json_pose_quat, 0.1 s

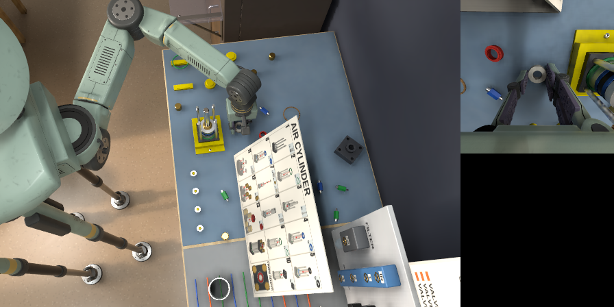R 659 -51 846, 0 0 -100, -95 31 0, 33. Base. Camera 403 -451 1938, 16 28 -95, 90 -44 2
{"arm": {"position": [0.659, -0.051, 0.846], "rotation": [0.000, 0.589, -0.808, 0.002], "gripper": 0.033}, "base": [0.000, 0.000, 0.000]}

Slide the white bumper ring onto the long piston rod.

{"arm": {"position": [0.659, -0.051, 0.852], "gripper": 0.027}}
